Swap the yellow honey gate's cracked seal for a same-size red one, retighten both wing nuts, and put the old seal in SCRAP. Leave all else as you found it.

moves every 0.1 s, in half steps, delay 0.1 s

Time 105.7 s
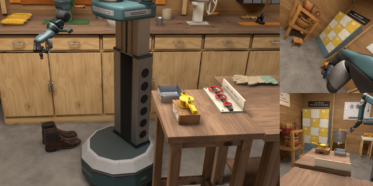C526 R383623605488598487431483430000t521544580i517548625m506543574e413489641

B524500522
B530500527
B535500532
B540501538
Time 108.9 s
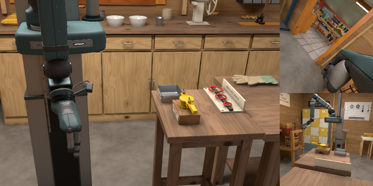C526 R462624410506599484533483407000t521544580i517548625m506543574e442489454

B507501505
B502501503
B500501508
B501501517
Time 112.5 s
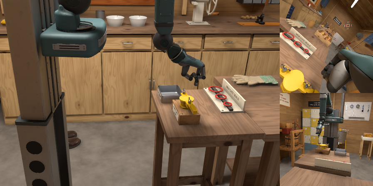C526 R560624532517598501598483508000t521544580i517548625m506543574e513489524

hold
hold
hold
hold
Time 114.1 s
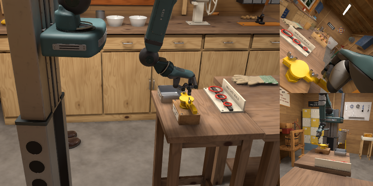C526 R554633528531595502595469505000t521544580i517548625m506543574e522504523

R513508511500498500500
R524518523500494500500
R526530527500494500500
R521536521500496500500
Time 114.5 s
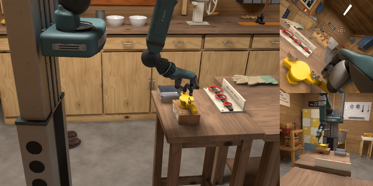C526 R557635531531595502595469507000t521544580i517548625m506543574e523506524

R511532512500498500500
R503522505
R501512502
R500502500
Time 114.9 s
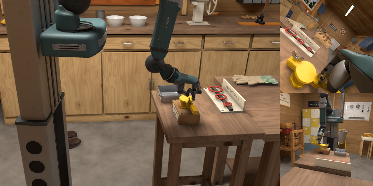C526 R560642534531595503595469509000t521544580i517548625m506543574e525513526

hold
hold
R494500506500498500500
R487500514500496500500
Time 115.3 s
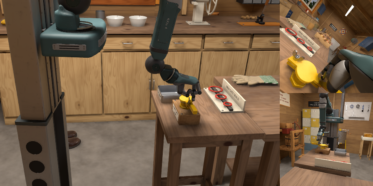C526 R560642534531595503595469509000t521544580i517548625m506543574e525513526

R478500517500494500500
R471500514
R466500501
R465500483500504500500i501496499
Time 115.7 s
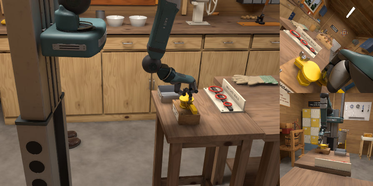C526 R556642537531595504594469512000t521544580i517551626m506543574e525513529

R486500462500510500500
R513500449500514500500i501495498
R540500464500510500500i500496499
R551500490i500499500
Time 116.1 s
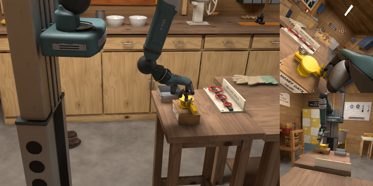C526 R553642530531595502595469507000t521544580i518546624m506543574e526514524

R536500523500494500500i499503501
R513498548500488500500
R478498547500488500500i500501500
R453500531500490500500i500502501
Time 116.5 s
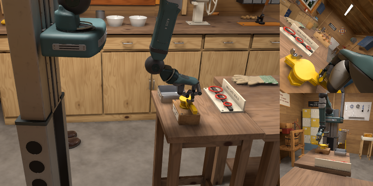C526 R560642533531595503595469509000t521544580i518546624m506543574e525513526

R452500497500500500500i499502501
R469500465500508500500
R502500451500512500500
R535500455500512500500
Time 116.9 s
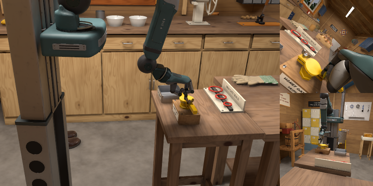C526 R552642534531595503595469510000t521544580i517548625m506543574e525514527

R550498483500506500500
R545498514500496500500
R518498540500490500500
R488498552500486500500i499504501
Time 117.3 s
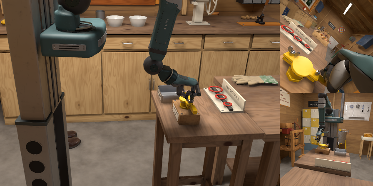C526 R559642530531595502595469506000t521544580i518545624m506543574e525513524

R461500538500490500500i499504501
R449500510
R463500475500506500500i499502501
R490500453500512500500
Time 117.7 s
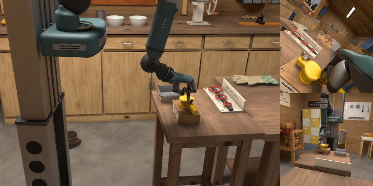C526 R553642536531595504594469512000t521544580i517549625m506543574e525513529

R525500454500512500500i500501500
R548498471500508500500i499500500
R546498504500500500500i499503501
R531498535500492500500i499504501
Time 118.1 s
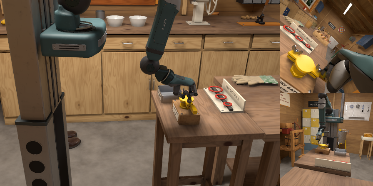C526 R556642528531595502595469505000t521544580i518545624m506543574e525513523

R500498548500488500500
R468498545499488498500
R451500518i499503501
R454500487500502500500i499502501
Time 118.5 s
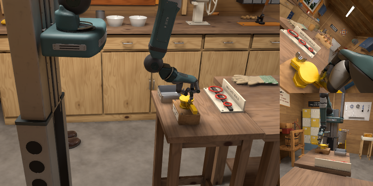C526 R557641536531595504594469512000t521544580i517548625m506543574e525512528

R482500460501510502500
R515500448501514502500
R542500465500510500500
R552498491i500499500
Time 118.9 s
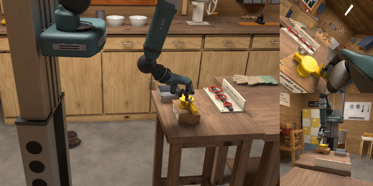C526 R553641530530595502595470507000t521544580i517548625m506543574e525513524

R537498525499494498500i500501500
R511498549499488498500i499503501
R476498548500488500500
R453500531500492500500i499503501
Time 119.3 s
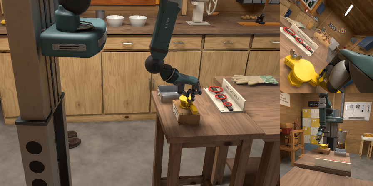C526 R560641533531595503595469509000t521544580i517547624m506543574e525512526

R454500496500500500500
R474500466500508500500i500499500
R502502458500510500500
R523504464500510500500
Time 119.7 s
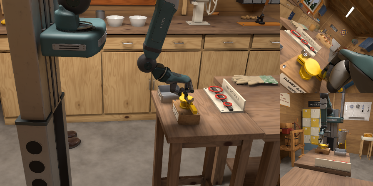C526 R552641533531595503595469510000t521544580i517549625m506543574e525513527

R530502481
R527502494
R516500500
hold
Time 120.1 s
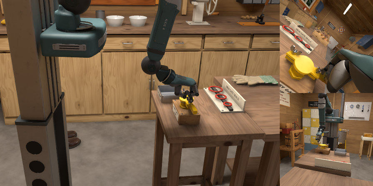C526 R557642529531595502595469506000t521544580i517548625m506543574e525513523

hold
hold
R505500502
R510500506
